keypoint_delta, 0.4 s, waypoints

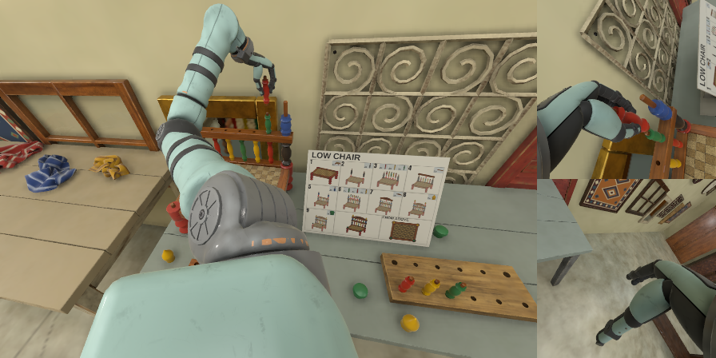R 533 313 -216, -1 100 0, 99 1 15, 81, tips 13 -10 103, 18 89 104, 3 90 105. L -28 265 665, 1 100 0, -80 1 -60, 13, tips 12 -28 105, 20 -53 105, 5 -53 105. Base. Head 81 43. Camera 712, -5 69 72, 100 7 0

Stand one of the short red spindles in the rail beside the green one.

R500500500 L450557540508499507487500494t500487496i499506498m500506498 B500500500
